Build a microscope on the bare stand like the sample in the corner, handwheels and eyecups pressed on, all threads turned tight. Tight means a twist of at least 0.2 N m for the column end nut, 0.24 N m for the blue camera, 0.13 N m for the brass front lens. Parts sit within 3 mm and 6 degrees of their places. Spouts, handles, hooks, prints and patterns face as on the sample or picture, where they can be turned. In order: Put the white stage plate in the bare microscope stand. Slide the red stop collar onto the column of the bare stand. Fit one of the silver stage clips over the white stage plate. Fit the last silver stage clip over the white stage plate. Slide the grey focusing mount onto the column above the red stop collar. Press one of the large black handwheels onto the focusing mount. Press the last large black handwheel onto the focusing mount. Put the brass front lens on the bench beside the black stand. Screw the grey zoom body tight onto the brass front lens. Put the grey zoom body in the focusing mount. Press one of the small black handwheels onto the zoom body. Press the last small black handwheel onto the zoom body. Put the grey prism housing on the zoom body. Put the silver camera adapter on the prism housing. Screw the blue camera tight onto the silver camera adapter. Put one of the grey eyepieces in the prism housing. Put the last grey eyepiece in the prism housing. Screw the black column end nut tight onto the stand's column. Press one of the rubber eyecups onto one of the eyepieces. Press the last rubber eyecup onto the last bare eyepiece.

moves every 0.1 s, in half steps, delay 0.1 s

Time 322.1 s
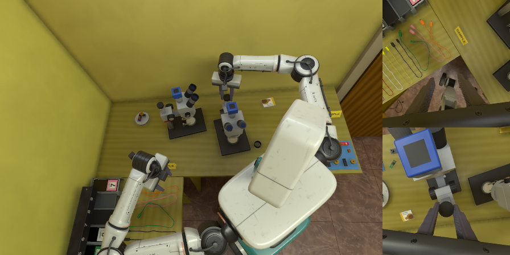C563 R511745411500600500413500550036e584678392 L439731302500600500543500590060e413683235

R497510500500616500500e499486496
R497510500500616500500
R497510500500616500500
R498510501500616500500
R498510501500616500500
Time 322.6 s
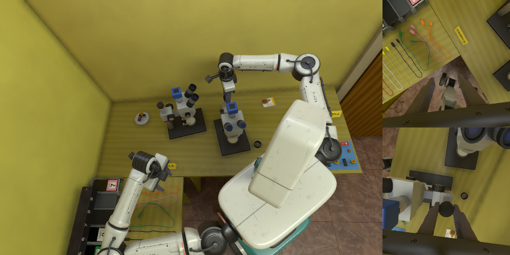C563 R511746411500600500515500599036e584675391 L439730302500600500543500590060e413683235

R498510501500616500500e498488497
R498510501500616500500e496484495
R498510501500616500500
R498510501500616500500
R498510501500616500500
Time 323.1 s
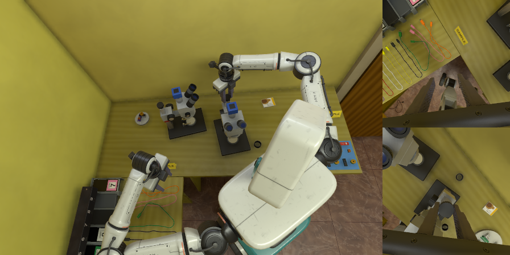C563 R511746411500600500590500543036e583672390 L439731302500600500543500590060e413683235

R500510503500618500500
R500510503500618500500e495484494
R500510503500616500500e494482492
R500510503500616500500e494484492
R500508503500616500500e495486494
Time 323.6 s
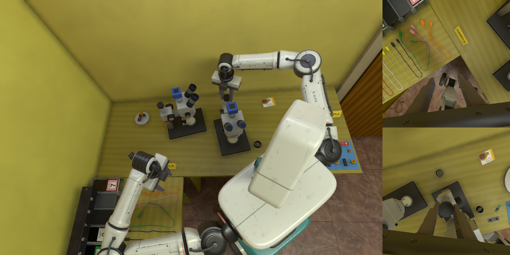C563 R511746411500600500579500439036e582667388 L439731302500600500543500590060e413683235

R501506502500616500500e494482492
R501502502500608500500
R501502502500568500500
R500502500500524500500
hold
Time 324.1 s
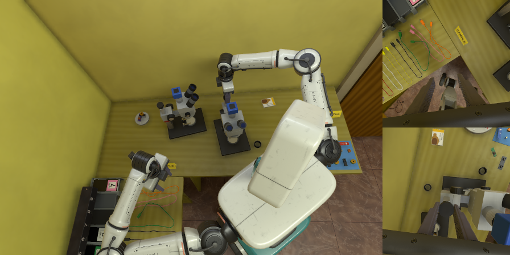C563 R511746411500600500507500400036e581664387 L439731302500600500543500590060e413683235

hold
R501502502500500500510
hold
hold
R500500500
R499498498498492501500
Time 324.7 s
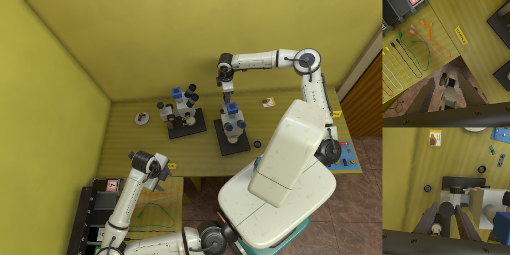C563 R511746411500600500506500400046e581664387 L439731302500600500543500590060e413683235

R497498500498452501500
R498500501500408500500
R500502500500390500500
R500500500501386502500
R500500500501384502500
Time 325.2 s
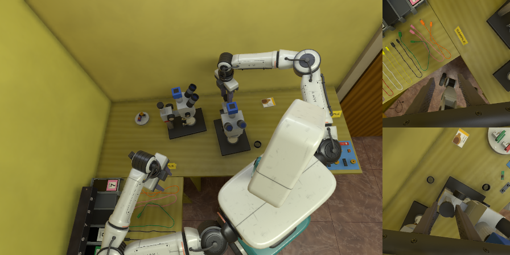C563 R511746411500600499568500427046e582668389 L439731302500600500543500590060e413683235

R500500500500384500500e501512504
R498500501500384500500
R497500500501384502500
R500500500500386500500
R500500500500386500500
